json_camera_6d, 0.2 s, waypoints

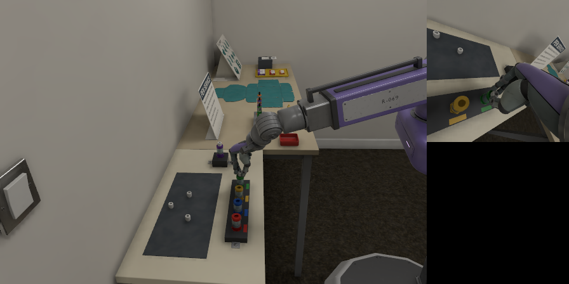R 90 100 1094, 6 89 46, -63 -32 71, 11, tips 15 32 122, 24 58 122, 6 59 123, -8 28 64, -17 31 56. Base. Camera 671, -6 -89 -46
{"arm": {"position": [0.090, 0.100, 1.094], "rotation": [-0.773, 0.330, -0.543, -0.632, -0.321, 0.705], "gripper": 0.011, "thumb": [0.015, 0.032, 0.122], "index": [0.024, 0.058, 0.122], "middle": [0.006, 0.059, 0.123], "ring": [-0.008, 0.028, 0.064], "little": [-0.017, 0.031, 0.056]}, "base": [0.000, 0.000, 0.000]}

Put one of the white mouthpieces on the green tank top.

{"arm": {"position": [0.090, 0.100, 1.094], "rotation": [-0.772, 0.330, -0.543, -0.633, -0.321, 0.705], "gripper": 0.018, "thumb": [0.015, 0.027, 0.122], "index": [0.024, 0.064, 0.123], "middle": [0.006, 0.065, 0.123], "ring": [-0.008, 0.028, 0.065], "little": [-0.017, 0.031, 0.057]}, "base": [0.000, 0.000, 0.000]}
